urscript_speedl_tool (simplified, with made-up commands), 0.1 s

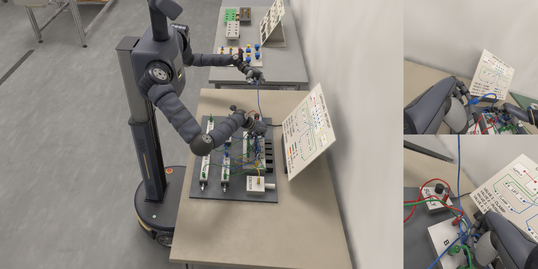R 231 1176 1306, 4 100 5, 91 -6 42, 0, tips 18 37 105, 19 55 107, 7 46 63, -10 43 56, -22 42 51. L 253 1047 1581, -7 33 -94, -100 -2 7, 2, tips 18 -34 107, 19 -57 108, 7 -45 63, -10 -43 56, -22 -42 51. Base. Camera 1250, -3 66 75, 100 4 0

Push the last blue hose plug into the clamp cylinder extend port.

right: speedl(in_tool([0.000, 0.000, 0.000, 0.00, 0.00, 0.00]), a=5)
right: rq_move(255)
right: set_thumb([0.000, 0.000, 0.000])
right: set_index([0.000, 0.000, 0.000])
right: set_middle([0.000, 0.000, 0.000])
right: set_ring([0.000, 0.000, 0.000])
right: set_little([0.000, 0.000, 0.000])
left: speedl(in_tool([0.000, 0.000, 0.000, 0.00, 0.00, 0.00]), a=5)
left: rq_move(253)
left: set_thumb([0.000, 0.000, 0.000])
left: set_index([0.000, 0.000, 0.000])
left: set_middle([0.000, 0.000, 0.000])
left: set_ring([0.000, 0.000, 0.000])
left: set_little([0.000, 0.000, 0.000])
set_base([0.000, 0.000, 0.00])
